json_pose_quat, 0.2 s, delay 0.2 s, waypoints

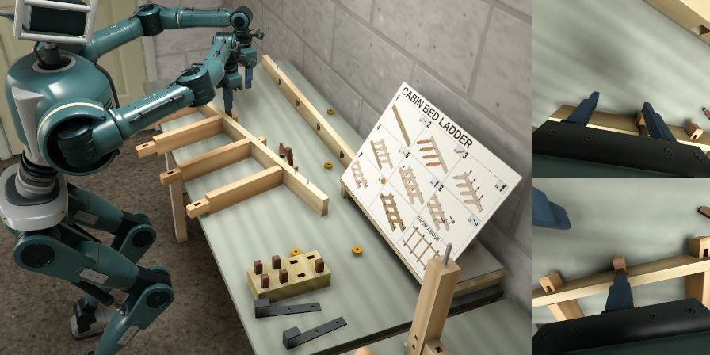R 505 109 88, 1 0 -100, 22 -98 0, 0. L 584 212 113, -4 -1 -100, 23 -97 0, 75. Base. Camera 69 -1371 964, 28 74 -60, 93 -36 0
{"right": {"position": [0.505, 0.109, 0.088], "rotation": [0.000, -0.994, -0.112, -0.004], "gripper": 0.000}, "left": {"position": [0.584, 0.212, 0.113], "rotation": [0.002, 0.993, 0.116, -0.021], "gripper": 0.075}, "base": [0.000, 0.000, 0.000]}

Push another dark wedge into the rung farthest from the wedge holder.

{"right": {"position": [0.505, 0.108, 0.099], "rotation": [0.002, -0.994, -0.112, -0.010], "gripper": 0.032}, "left": {"position": [0.585, 0.212, 0.113], "rotation": [0.001, 0.993, 0.113, -0.022]}}
